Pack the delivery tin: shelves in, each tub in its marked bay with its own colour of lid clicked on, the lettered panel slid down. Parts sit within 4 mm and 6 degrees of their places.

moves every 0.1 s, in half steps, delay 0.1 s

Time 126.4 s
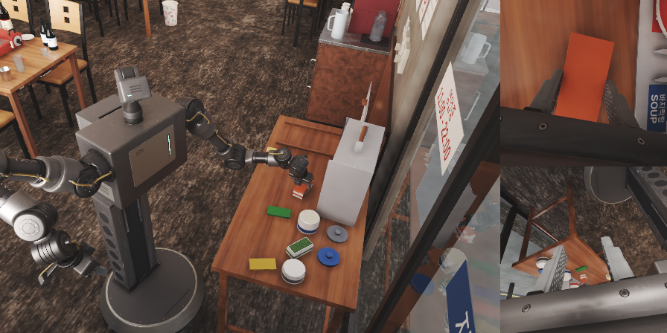C541 R400753424525590536418500558046e331659431 L586837609528589535583496445053e500800615

hold
hold
hold
L500514500
L500526500
L498536501
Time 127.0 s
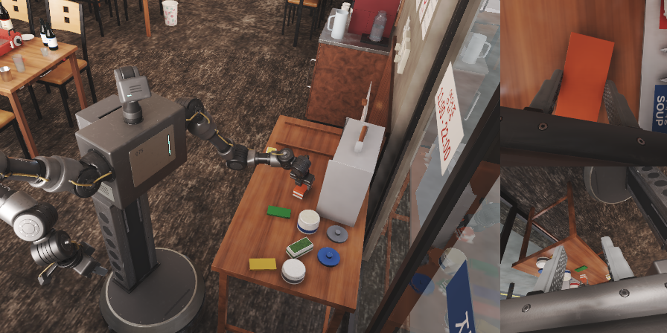C541 R400753424525590536418500558046e331659431 L586838609524590535583500445053e502799613

L500544500
L500546500
hold
hold
L500524500
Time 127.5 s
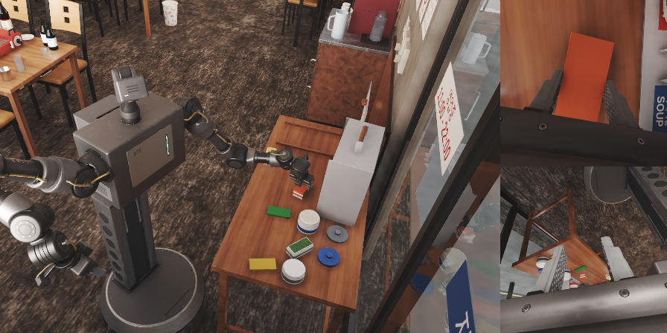C541 R399753424526590536418500558046e331659431 L586838609525590536583499445053e502798614

L498504501
L500500500
L500500500499502503517
hold
hold
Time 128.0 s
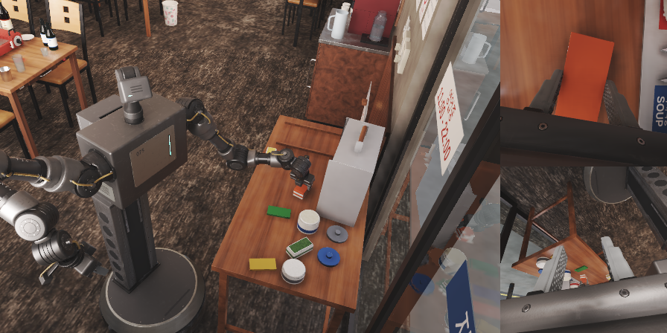C541 R400752424525590536418500558046e331660431 L586838609524590536583500444056e502799613

hold
L500498500
L500482500
L499468498502500499500
L498468494508500494497
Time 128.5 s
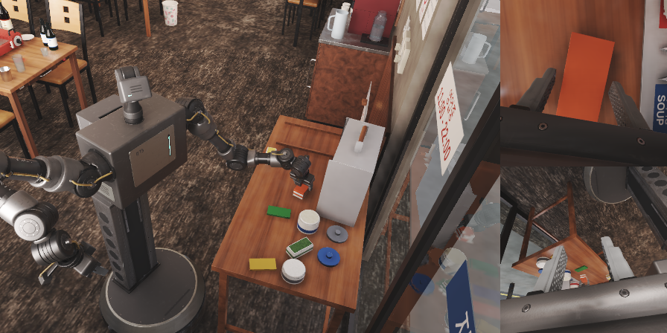C541 R400752424525590536418500558046e330659431 L586837609524590535583500444070e502799613

L494478492515500489497
L491490489524498484500
L490498482529498481500
L488504481533500480500
L487502479533500480500
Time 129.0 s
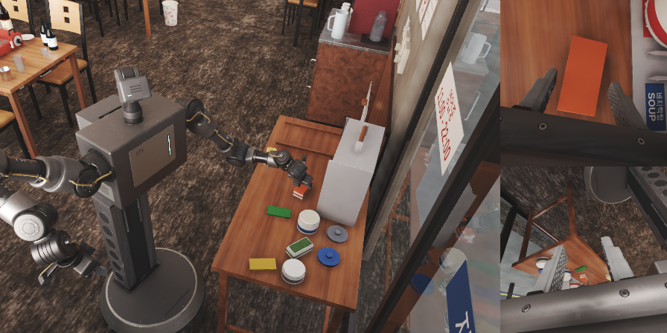C541 R400752424525590536418500558046e331659431 L585832607531583547583500445067e502797619

L487502479531500481500
L487502479531500481500
L485502480533500480500
L486500482529500481500
L493500488519500488500
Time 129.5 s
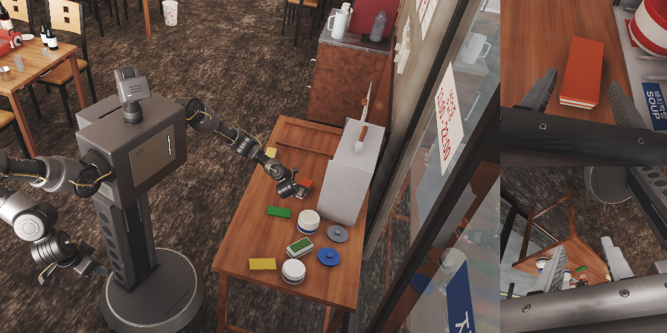C541 R400752424525590536418500558046e331659431 L581832602546555570583500445067e511788624

hold
hold
hold
hold
L503530507
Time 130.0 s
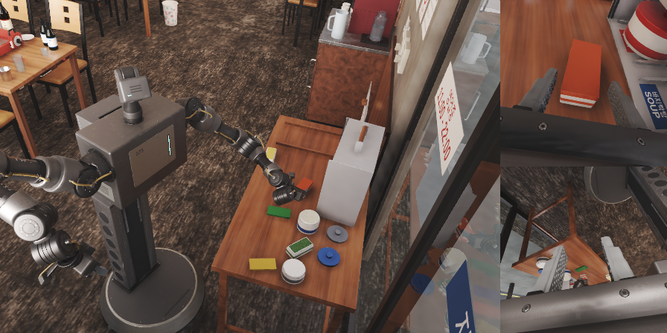C541 R400752424525590536418500558046e331659431 L580832600549546574584500445067e514786621

L507558512
L508560514
L506540508
L502520506
hold
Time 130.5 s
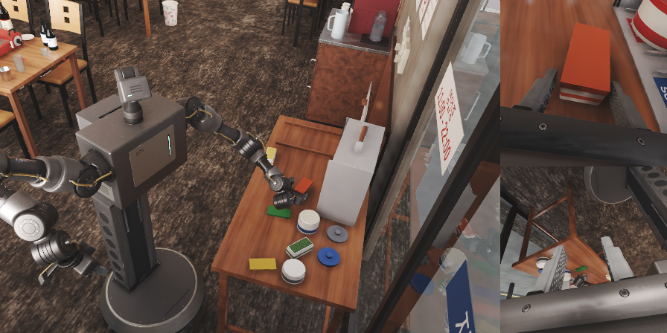C541 R400752424525590536418500558046e331659431 L582842602549546574584500445067e515786619

hold
L499500498498500501460
L500500500498500501460
L500500500500500500460
L500500500500500500460
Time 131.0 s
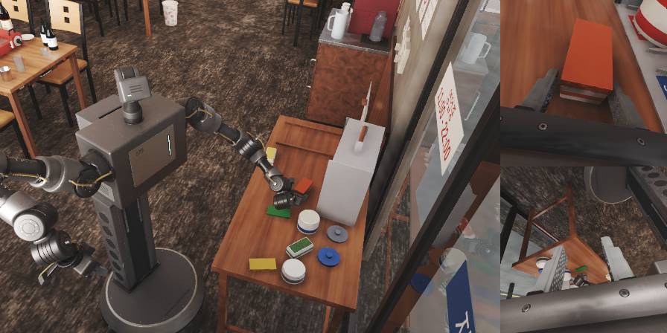C541 R400752424525590536418500558046e331659431 L582843603549547574584500445057e515786619

L500500500500500500490
L500500500500502500490
L500500500500500500490
L500500500500500500500
hold
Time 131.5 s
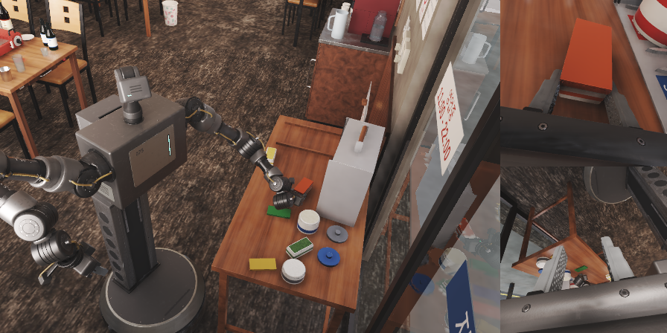C541 R400752424525590536418500558046e331659431 L582843603549547573583500445054e515786619

hold
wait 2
L502476504500502500500
L505454511500508500500
L512442528500518500500
L515442541502530499500
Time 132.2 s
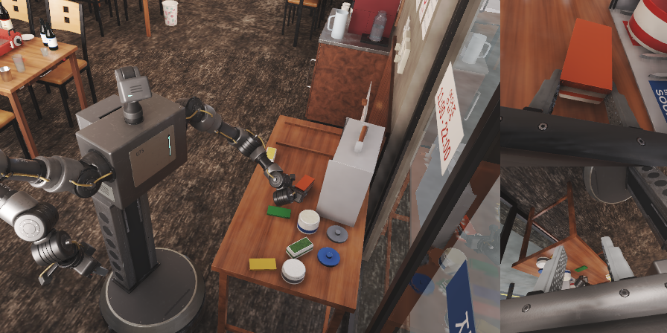C541 R400753424525590536418500558046e331659431 L582838604552548571581500441054e514785623

L520442548501536497500
L521444550502538499500
L522444547500536500500
L521444545500538500500
L520446542500536500500
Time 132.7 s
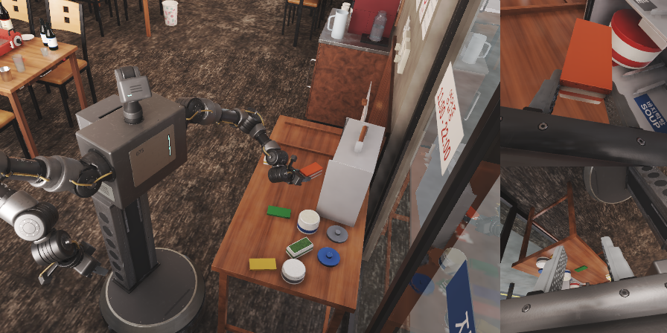C541 R400752424525590536418500558046e331659431 L588823616572547551558500419054e514768645

L516450543500534500500e503368559
L515450546500534500500
L514448548500536500500
L516442550499536498500
L517442547499538498500
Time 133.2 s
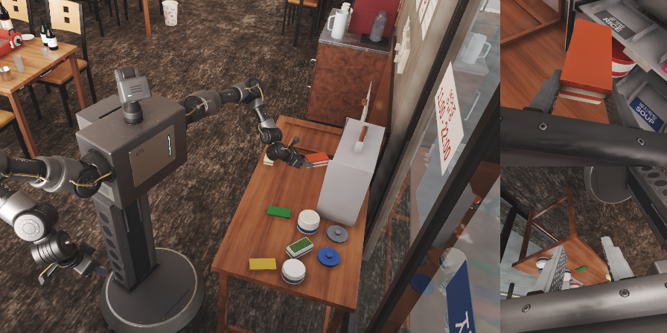C541 R400752424525590536418500558046e331660431 L592810628584548526529500404054e513737662

L518442544501538497500
L518442544501538497500
L517442545499538498500
L517442547499536498500
L515444546499536498500
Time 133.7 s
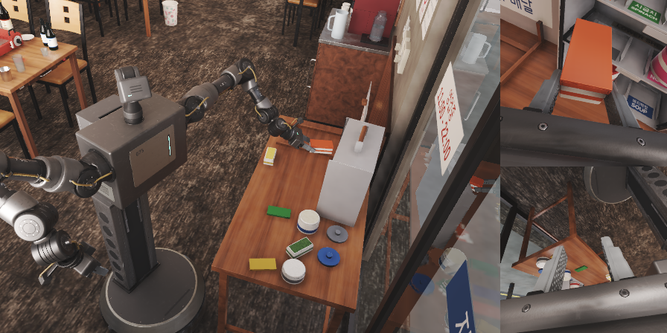C541 R400752424525590536418500558046e331659431 L596796639588548496496500400054e502718672

L515444546499538498500
L513444547500538500500
L511446543500536500500
L506462530501524497500
L503482512
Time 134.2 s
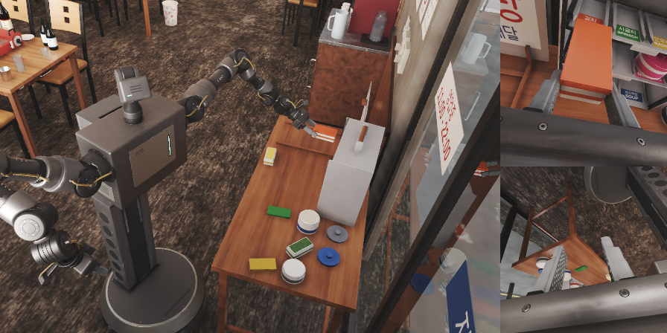C541 R400752424525590536418500558046e331659431 L600782651582548468464500407054e495708674

L500498500500502500500
hold
hold
L500498500499500498500
hold
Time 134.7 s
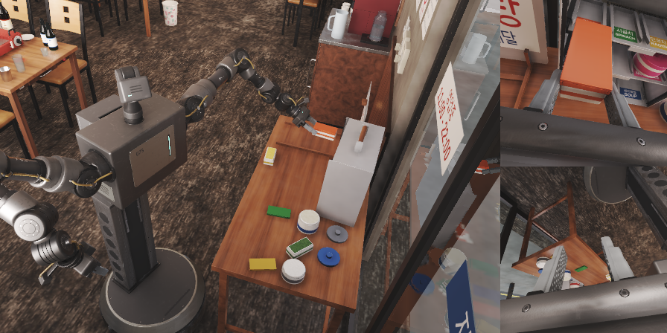C541 R400752424525590536418500558046e331659431 L600781652581548466462500408054e495707674

L509498496
L532500489499498498500
L553502482499496498500
L568502476
L569502473
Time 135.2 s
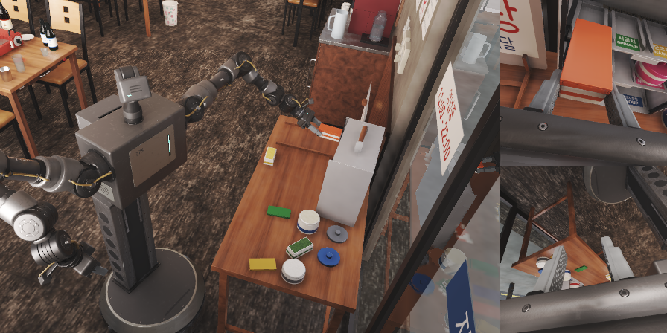C541 R400752424525590536418500558046e331659431 L608782649582547467463500407054e498711673

L568500471
L565498473
L563498474
L554502478
L541502483
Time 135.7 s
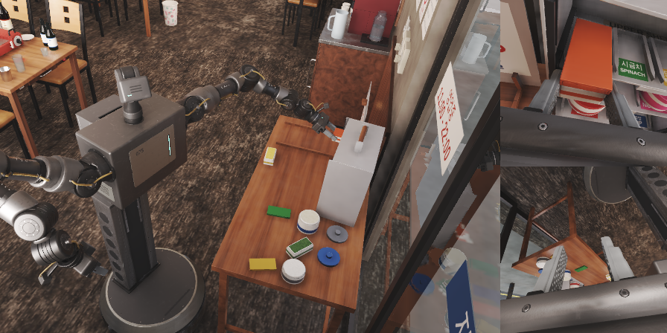C541 R400752424525590536418500558046e331659431 L623782643582547467463500407054e508724667

L527502491
L511500495
L501500497500500500510
L499500498500500500508
L500500500
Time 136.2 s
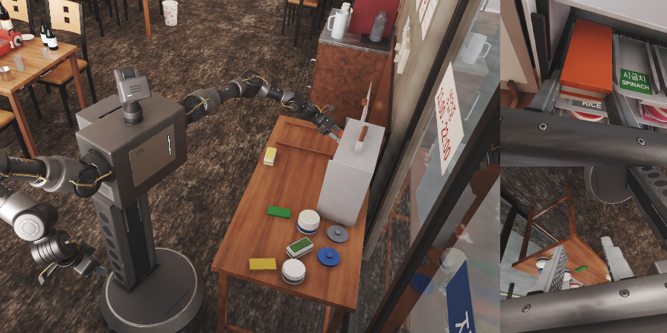C541 R400752424525590536418500558046e331659431 L630783640582547467463500407054e512730664

hold
L495502504
L482500508
L470498512
L465496515
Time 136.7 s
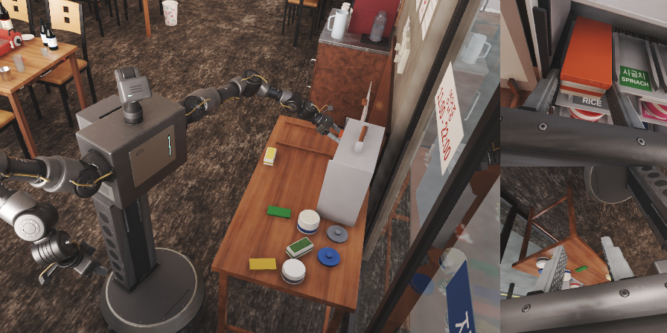C541 R400753424525590536418500558046e331659431 L627783641582547467463500407062e511729665

L469496513
L481498506
hold
hold
L502500499500500500472
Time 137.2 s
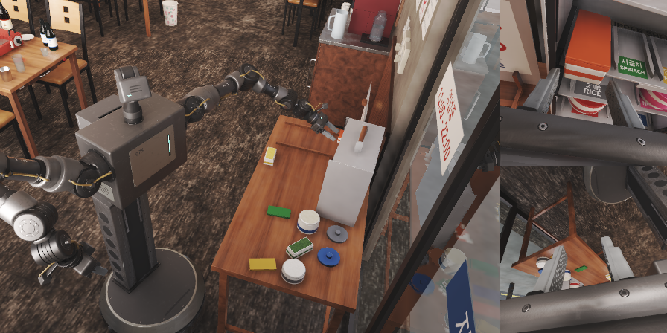C541 R400752424525590536418500558046e331659431 L622783643582547468463500407062e507724668

hold
hold
hold
hold
hold
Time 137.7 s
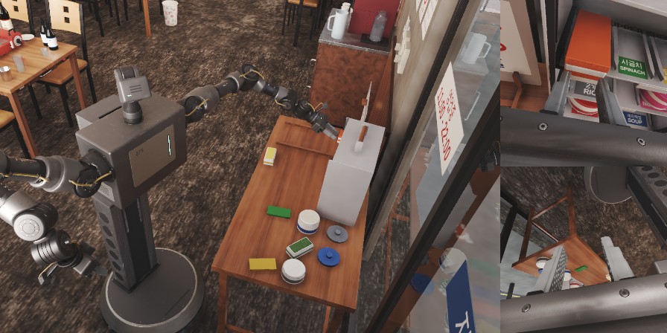C541 R400752424525590536418500558046e331659431 L622783643582547468463500407034e507724668

L502500499
L513500495
L528500488
L535502485
L534500488
L528500490500500500500
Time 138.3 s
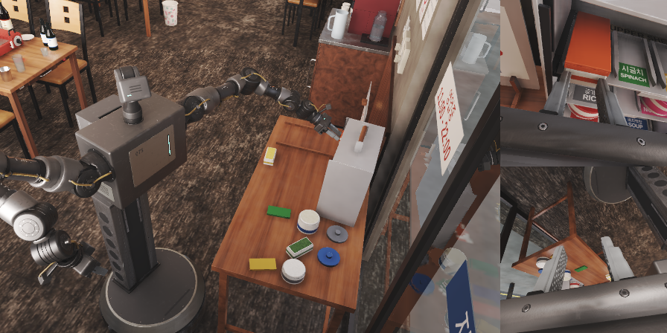C541 R400752424525590536418500558046e331659431 L627783641582547467463500407034e510728665

L520498492
L512498493
hold
hold
hold
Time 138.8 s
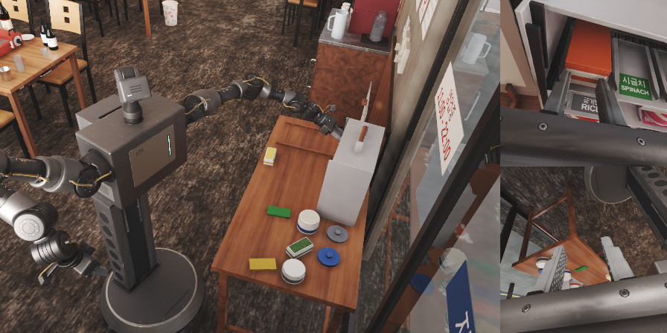C541 R400752424525590536418500558046e331659431 L632783639582547467463500407034e513732662

L460500519
L424500532494498502536
L435498527470484510500
L472498510442468522500
L497500499427458528500
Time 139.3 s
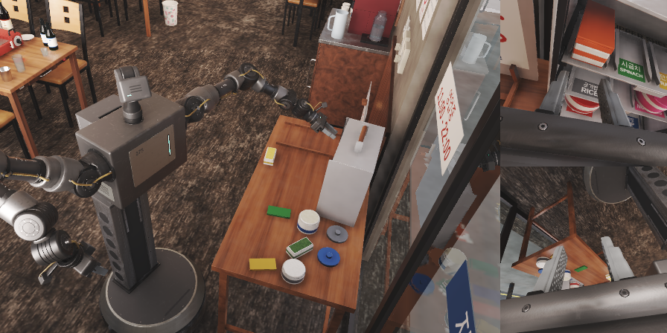C541 R400752424525590536418500558046e331659431 L621782644582546467470486406046e507723668

L504504498425456529500
L502502499425458529500
L498500501424458530500
L498498501424456530500
L495496493430460529500
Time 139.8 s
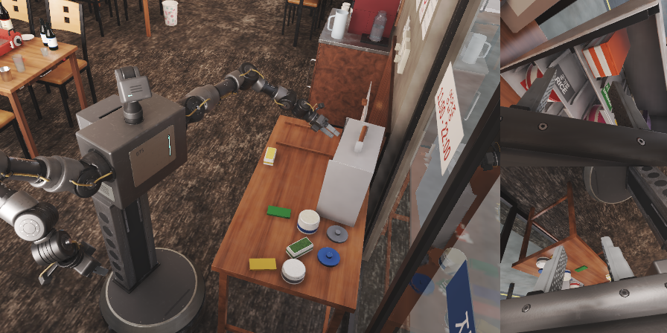C541 R400752424525590536418500558046e331659431 L621783644582547467516427434070e506723668

L482486458452474531500
L465474421473492533500
L453464403485504532500
L449460398490506532500
L449466398490508532500
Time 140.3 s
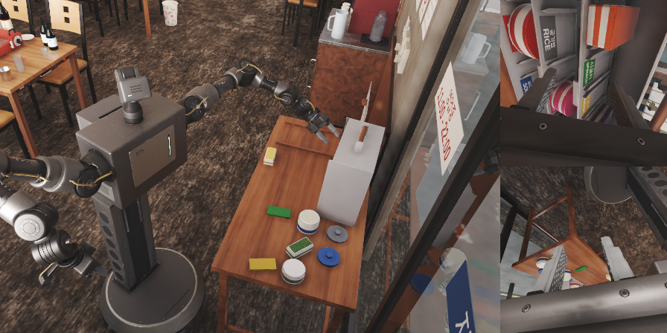C541 R400752424525590536418500558046e331659431 L614777628572558462546419464070e505719670

L449472398490508532500
L449478398492510532500
L447482399495510530500
L444486398497512529500
L442490398498514527500e546534459
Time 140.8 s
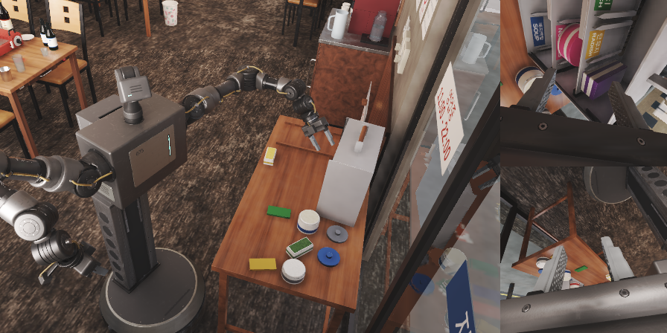C541 R400752424525590536418500558046e331659431 L600771602552572454564432465070e509722666

L439496395500516526500e552524452
L438500398502516525500e553522445
L438502398506516524500e554520438
L441502405506516519500e551510440
L461502438503512512500e530498464
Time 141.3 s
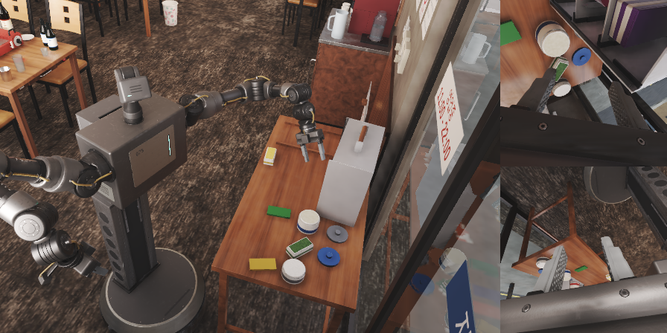C541 R400752424525590536418500558046e331660431 L584770577529582450572448455070e522729653

hold
hold
hold
L501500502
hold
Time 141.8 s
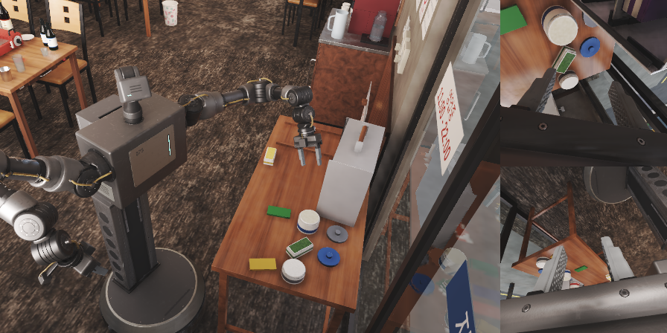C541 R400752424525590536418500558046e331659431 L580770572524583450573451452070e525729649

L500500496
hold
hold
hold
L473500461505508507500e518492475
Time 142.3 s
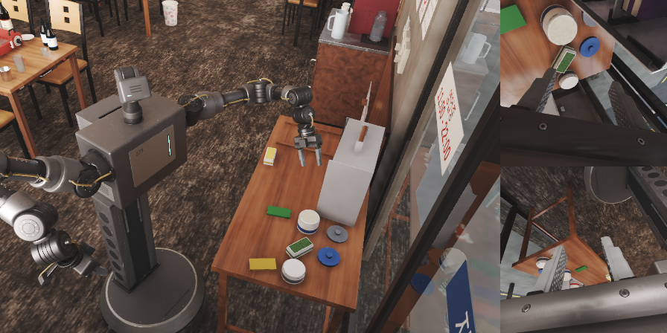C541 R400752424525590536418500558046e331659431 L580771571524583450572450452070e525729649

L446502423510516513500e537480448
L432502400514522514500e546474429
Re498500501 L431502403515522511500e545466425
L431502407516524508500e539456423
L431500414518524506500e535446414
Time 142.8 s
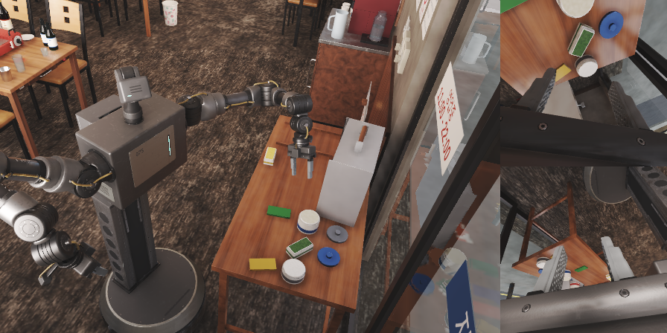C541 R400753424525590536418500558046e331659431 L566771551509589456568462437070e533724636

L434500415519524503500e533446408
L437502416522524500500e527436404
L437502418522526495500e519428395
L442502424522526491500e508422390
L447510429523526488500e502430384
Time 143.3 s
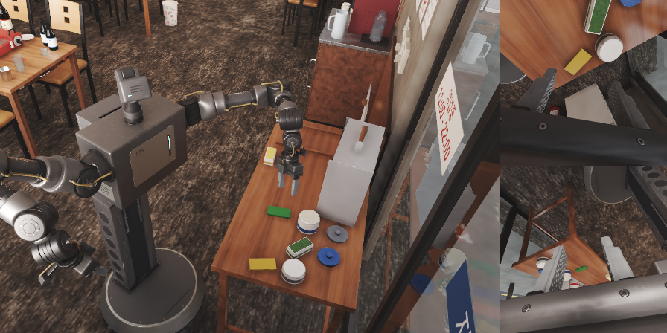C541 R400753424525590536418500558046e331659431 L550772530502596472552475418070e541709612

L451518434522526486500e494438381
L457536440520522485500e488454384
L464552446518520482500e483466388
L474572452516518480500e486498393
L479586459514516481500e491530400
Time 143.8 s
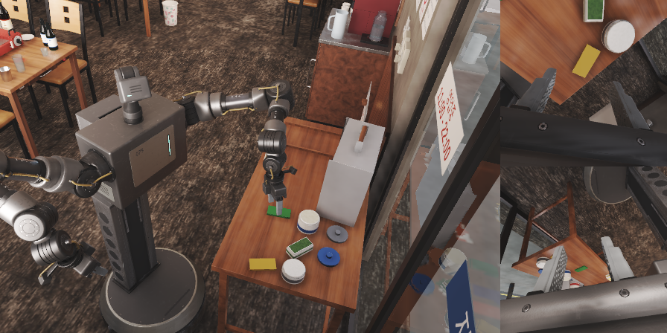C541 R400753424525590536418500558046e331659431 L538781514512599490531486406070e538694582

L482598462512514482500e490548402
L485602463511514480500e485558402
L485604465511514480500
L484602466511514480500
L483604464511514480500
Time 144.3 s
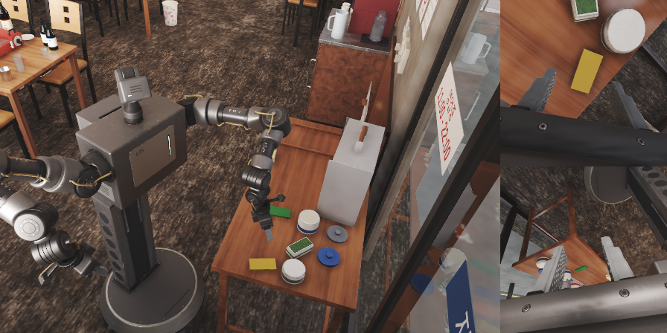C541 R400752424525590536418500558046e331659431 L534806505528596498516493402070e534706556

L485602463511514480500
L490596470508512484500
L494594476507508486500
L504586490502504490500
L509578496500502496500
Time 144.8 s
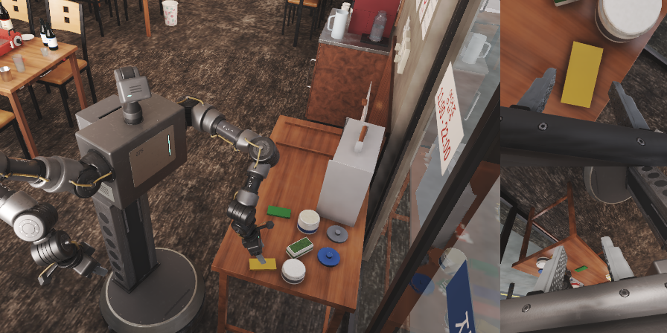C541 R400753424525590536418500558046e331659431 L531832497542591503506500400070e524727536

L510546502
hold
hold
L498500501
hold
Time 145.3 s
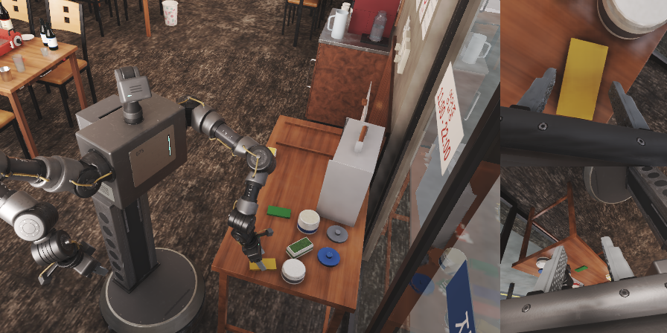C541 R400752424525590536418500558046e331659431 L532840497543590502505500400070e522736534

hold
L501500502
hold
L499500503
hold
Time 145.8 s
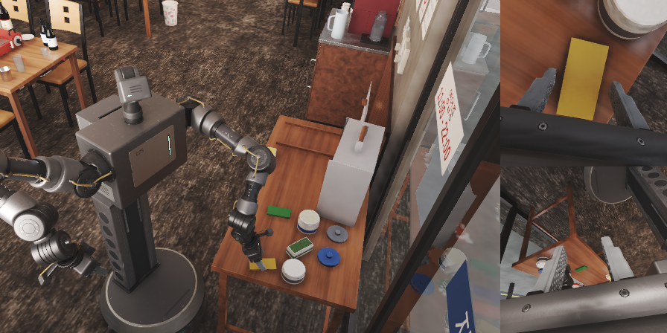C541 R400752424525590536418500558046e331660431 L532840497543590502505500400070e522736535

hold
hold
L502514499
L502528499501500502500e498532505
L500530500e500536511
L501522502e499530509
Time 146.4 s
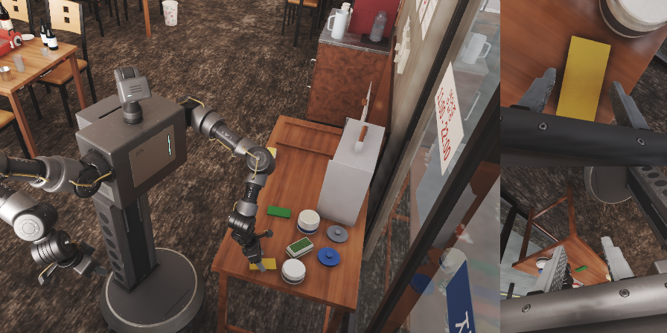C541 R400753424525590536418500558046e331660431 L532843497543590503505500400070e522739535

L500512500e500514506
hold
hold
L500498500500500500460
L500500500500500500460
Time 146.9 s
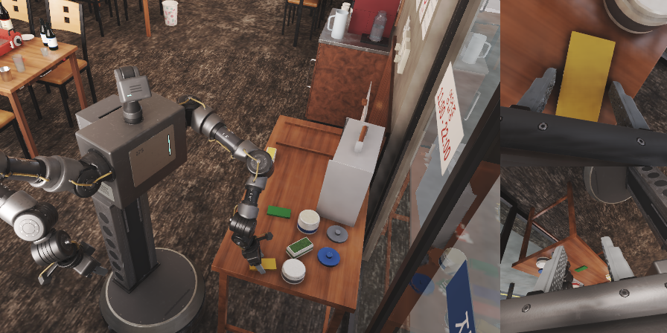C541 R400753424525590536418500558046e331659431 L532846497542591503505500400070e522743536

L500500500500500500460
L500500500500500500460
L500500500500500500490
L500500500500500500490
L501500502500500500490
hold
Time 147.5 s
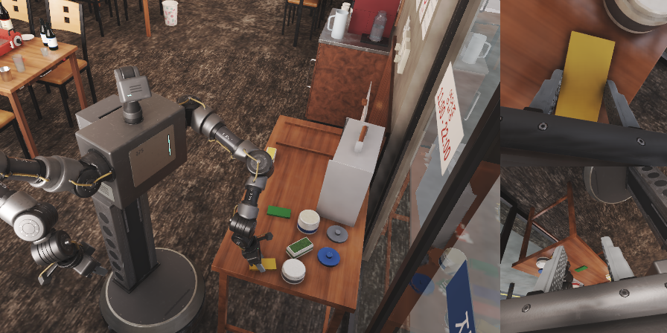C541 R400753424525590536418500558046e331659431 L532846497542591503505500400053e522743536

hold
hold
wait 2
L502480510500498500500
L505462528500494500500
L512464564500486500500
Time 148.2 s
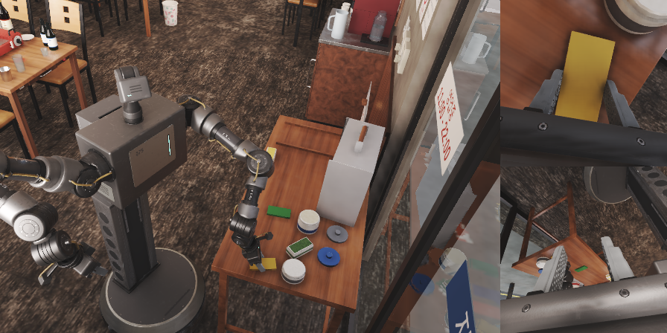C541 R400753424525590536418500558046e331659431 L532845498542591503506500400053e523742537

L517480597500480500500
L520490615500476500500
L521492619500474500500e543486577
L521492617500474500500
L520490615502474499500
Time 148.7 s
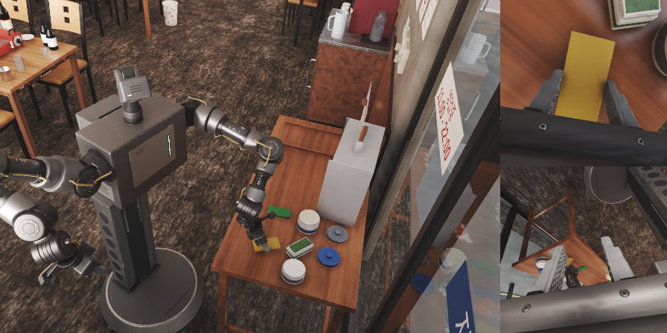C541 R400752424525590536418500558046e331660431 L537839521541591509523499403053e534737553

L521490617503474501500
L521490617501476502500
L521490619500474500500e523486597
L520490620500474500500e516484595
L518490616500474500500e512480597
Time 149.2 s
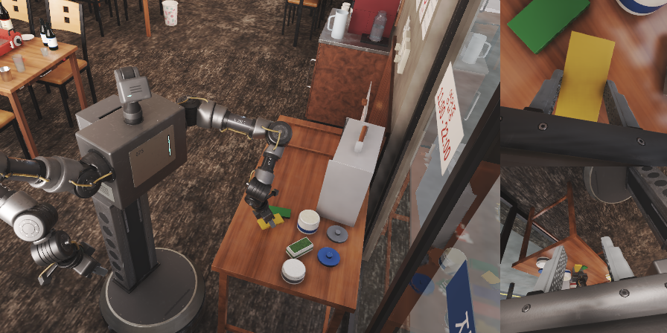C541 R400752424525590536418500558046e330660431 L543836551538591519544500410053e542734576

L518490616500474500500
L521490617502474499500
L521490617502476499500
L521490617500476500500
L518490616500474500500
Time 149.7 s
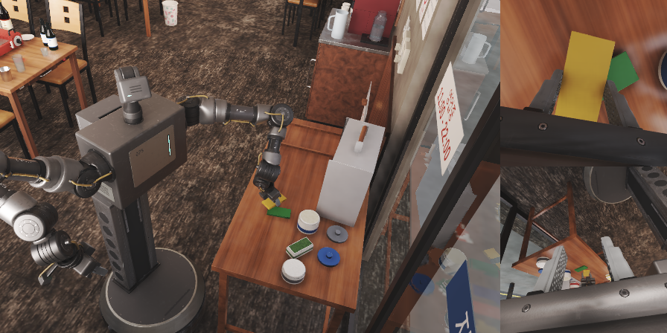C541 R400753424525590536418500558046e330660431 L548834581533590527564500423053e543730603

L519490618500474500500e471482607
L520490615500474500500e463490609
L520490615500474500500e454500612
L519490618502474499500
L518490616502476499500
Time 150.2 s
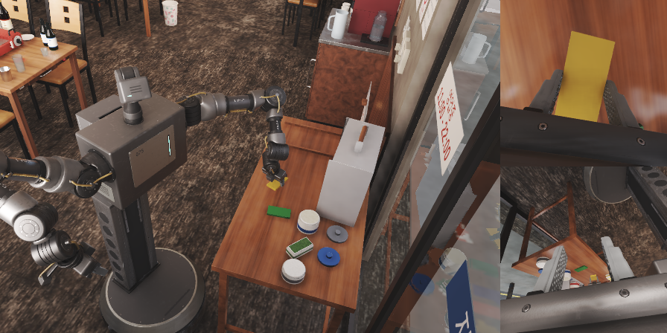C541 R400753424525590536418500558046e330660431 L553832611525591533580500440053e535728633

L519490613500476500500
L519490613500476500500
L517490614502474499500
L518490616502474499500
L519490613500476500500
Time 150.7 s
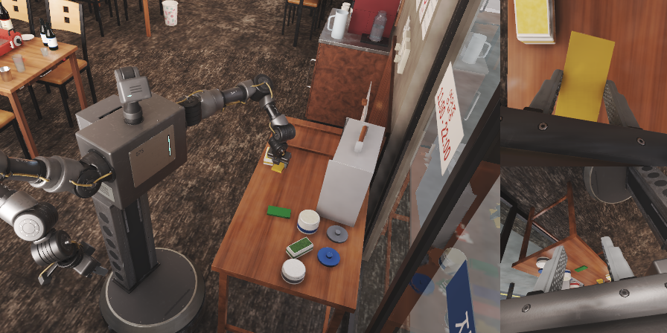C541 R400752424525590536418500558046e330660431 L558829641517591539591500459053e522727654

L518490616500476500500
L516490606501476497500
L511492569501484497500
L504496526
hold
